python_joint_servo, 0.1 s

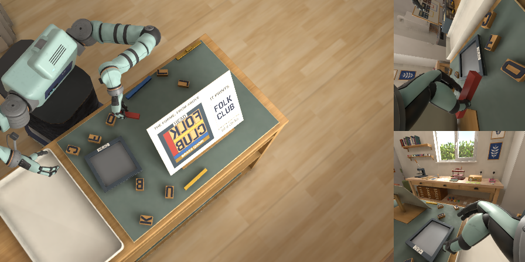R joints 110 134 -55 124 -73 67 -136, 423 -321 265, 24 67 -70, 94 -33 0, 62, tips 13 2 105, 18 77 106, 3 77 105. L joints 109 53 -51 120 104 -100 46, 506 17 143, 42 18 -89, -38 92 1, 9, tips 14 -24 104, 14 -52 105, 6 -37 53. Torso joints 107. Base. Camera 1037 -436 1814, -14 31 -94, 84 54 6
right.servo_j([1.918, 2.333, -0.967, 2.170, -1.269, 1.176, -2.381])
right.gripper.move(0.062)
right.move_thumb(0.013, 0.002, 0.105)
right.move_index(0.018, 0.077, 0.106)
right.move_middle(0.003, 0.077, 0.105)
left.servo_j([1.894, 0.917, -0.886, 2.088, 1.808, -1.737, 0.805])
left.gripper.move(0.009)
left.move_thumb(0.014, -0.024, 0.104)
left.move_index(0.014, -0.052, 0.105)
left.move_middle(0.006, -0.037, 0.053)
torso.move(0.107)
base.move(0.000, 0.000, 0.000)

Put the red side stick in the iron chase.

right.servo_j([1.919, 2.333, -0.967, 2.169, -1.267, 1.177, -2.383])
right.move_thumb(0.013, 0.002, 0.104)
left.servo_j([1.835, 0.752, -0.850, 1.981, 1.742, -1.664, 0.581])
left.gripper.move(0.000)
left.move_thumb(0.015, -0.040, 0.099)
left.move_index(0.016, -0.037, 0.099)
